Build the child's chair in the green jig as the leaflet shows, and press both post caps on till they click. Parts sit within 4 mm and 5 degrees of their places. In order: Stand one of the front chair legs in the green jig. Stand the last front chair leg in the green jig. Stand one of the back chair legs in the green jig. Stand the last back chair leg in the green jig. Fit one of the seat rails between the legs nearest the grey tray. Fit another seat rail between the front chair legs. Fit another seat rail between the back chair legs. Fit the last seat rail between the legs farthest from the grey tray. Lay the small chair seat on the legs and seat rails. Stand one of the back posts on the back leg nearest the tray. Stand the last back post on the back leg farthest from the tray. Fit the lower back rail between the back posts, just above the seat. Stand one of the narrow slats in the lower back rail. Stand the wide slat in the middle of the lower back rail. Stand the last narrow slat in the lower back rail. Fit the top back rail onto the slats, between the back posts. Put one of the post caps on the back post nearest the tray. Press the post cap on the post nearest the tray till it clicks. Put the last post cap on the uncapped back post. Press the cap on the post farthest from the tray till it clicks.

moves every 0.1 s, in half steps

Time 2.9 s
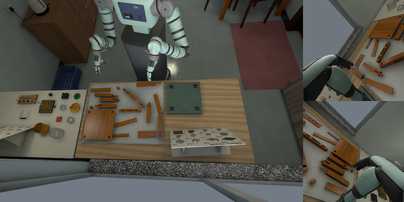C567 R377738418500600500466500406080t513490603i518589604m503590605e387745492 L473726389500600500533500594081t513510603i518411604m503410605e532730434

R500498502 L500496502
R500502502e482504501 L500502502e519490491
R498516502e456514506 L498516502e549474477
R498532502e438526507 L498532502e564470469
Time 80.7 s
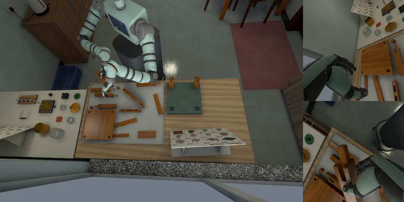C567 R368758410467533411494593536025t512520604i517558605m504559605e333729486 L404725356506599485574505567048t513491604i518431605m503431605e472731387

R473486499498458537500 L562448430469474523500e532522515
R473486499498456537500 L558452435471476522500e526520514
R473486499497456538500 L554454440473478520500e522516512
R472484497497456538500 L545460448475480517500
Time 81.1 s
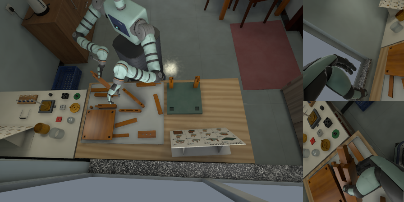C567 R362756409491525404457586526025t512520604i517558605m504559605e325724490 L417715341494594465559531575048t513491604i518431605m503431605e479734390

R472484497498456537500 L536468460480484513500
R474484498498458537500 L526476473485488510500
R473484496497458538500 L518484483490492507500
R473484496498458537500 L509490492
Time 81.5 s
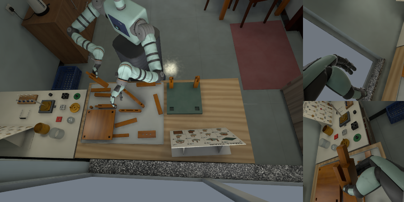C567 R358753407513524404431572509025t512520604i517558605m504559605e318716495 L422711335491589456550542575048t513491604i518431605m503431605e482736392

R474484498499460534500
R477486498498464530500
R483488499498472526500
R488490501498480518500
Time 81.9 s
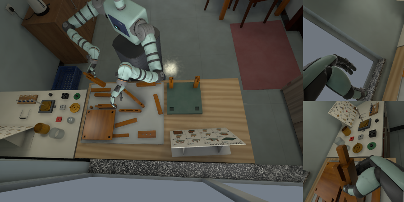C567 R354751406533529410416552486025t512520604i517558605m504559605e313707500 L422710334491589456550542575048t513491604i518431605m503431605e482736392

R493492500499486510500
hold
R499496503501498502500
hold
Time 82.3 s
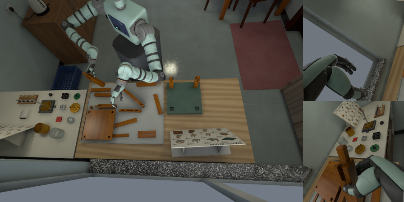C567 R353751406536531412415549482025t512520604i517558605m504559605e312705501 L422710334491589456550542575048t513491604i518431605m503431605e482736392

hold
hold
R499496503
L499496506
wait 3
